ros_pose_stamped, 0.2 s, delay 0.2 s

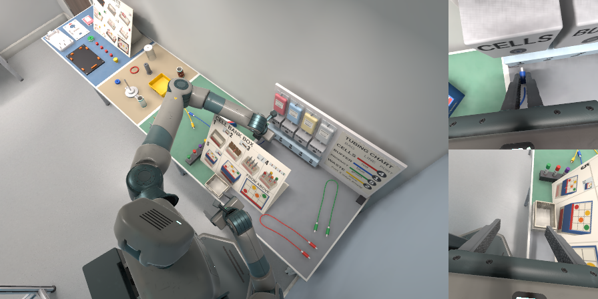R 251 183 963, -10 62 -77, 97 23 5, 104. L 640 352 913, 33 9 -94, 26 -97 0, 13. Camera 190 -171 2148, 17 42 -89, 85 -52 -8
right_pose: {position: {x: 0.2507, y: 0.1831, z: 0.9626}, orientation: {x: -0.579, y: -0.743, z: -0.227, w: 0.247}}
right_gripper: {position: 0.1043}
left_pose: {position: {x: 0.6403, y: 0.3523, z: 0.9132}, orientation: {x: -0.977, y: -0.129, z: -0.170, w: 0.025}}
left_gripper: {position: 0.0125}

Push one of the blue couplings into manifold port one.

right_pose: {position: {x: 0.2507, y: 0.1829, z: 0.9625}, orientation: {x: -0.579, y: -0.743, z: -0.227, w: 0.247}}
left_pose: {position: {x: 0.6451, y: 0.3524, z: 0.9128}, orientation: {x: -0.977, y: -0.129, z: -0.171, w: 0.025}}
left_gripper: {position: 0.0000}
